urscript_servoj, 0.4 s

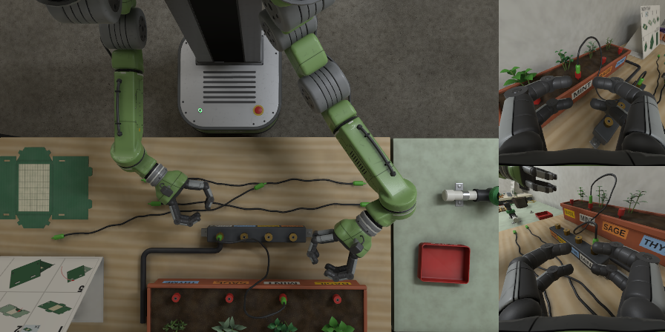R joints 1 -53 86 51 94 -60 20, 526 -12 104, 62 75 -21, 77 -64 -2, 26, tips 18 -21 131, 18 21 130, -18 21 131, -18 -21 131. L joints 32 -2 65 40 99 -97 45, 647 279 184, 69 -66 -30, -70 -72 0, 26, tips 18 21 130, 18 -21 130, -18 -21 130, -18 21 130. Torso joints 678. Base. Camera 420 132 1183, -2 -2 -100, 0 100 -2
servoj([0.0147, -0.9234, 1.5071, 0.8949, 1.6492, -1.0439, 0.3531]) # right
rq_move(202) # right
set_thumb([0.018, -0.021, 0.131]) # right
set_index([0.018, 0.021, 0.130]) # right
set_middle([-0.018, 0.021, 0.131]) # right
set_ring([-0.018, -0.021, 0.131]) # right
servoj([0.5593, -0.0406, 1.1354, 0.6918, 1.7289, -1.6910, 0.7914]) # left
rq_move(202) # left
set_thumb([0.018, 0.021, 0.130]) # left
set_index([0.018, -0.021, 0.130]) # left
set_middle([-0.018, -0.021, 0.130]) # left
set_ring([-0.018, 0.021, 0.130]) # left
set_torso([0.678])
set_base([0.000, 0.000, 0.0000])

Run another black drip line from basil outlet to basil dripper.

servoj([0.0249, -0.8771, 1.5004, 1.0690, 1.3156, -1.4575, 0.7853]) # right
rq_move(203) # right
set_index([0.018, 0.022, 0.131]) # right
servoj([0.6278, -0.1731, 1.3645, 0.6679, 1.4969, -2.0831, 0.9378]) # left
set_thumb([0.018, 0.022, 0.130]) # left
set_ring([-0.018, 0.021, 0.131]) # left
set_torso([0.681])
set_base([0.000, 0.000, 0.0001])
